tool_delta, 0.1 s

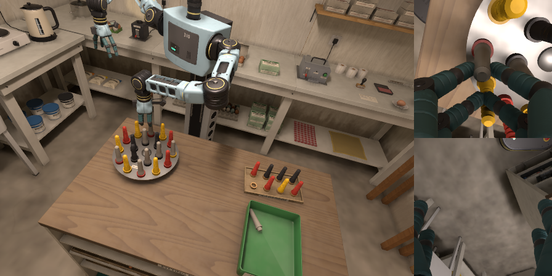R -459 562 1155, 0 100 0, 76 0 -65, 112, tips 19 -66 131, 19 66 131, -19 66 131, -19 -66 131. L -192 711 788, 0 100 0, 14 0 -99, 11, tips 19 13 130, 19 -15 130, -19 -4 129, -19 6 129. Base. Camera 829, 9 70 71, 99 -13 0

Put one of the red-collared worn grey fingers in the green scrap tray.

R500500500 L500500482500500500489t500471481i500543466m500537467r500462467 B500500500
